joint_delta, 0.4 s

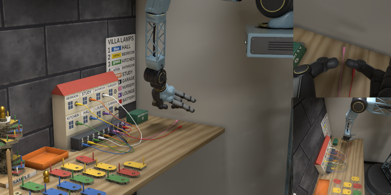R joints 24 77 -12 95 90 -31 68, 521 -524 98, -18 -66 -73, -98 15 11, 17, tips 0 -21 158, 30 125 156, 0 19 161, -30 125 157. Torso joints 827. Base. Camera 234 1792 709, 17 -96 -23, -98 -17 0

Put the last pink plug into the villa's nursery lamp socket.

R550541525443561501450501t500500500m500500500r500500500 B500500500
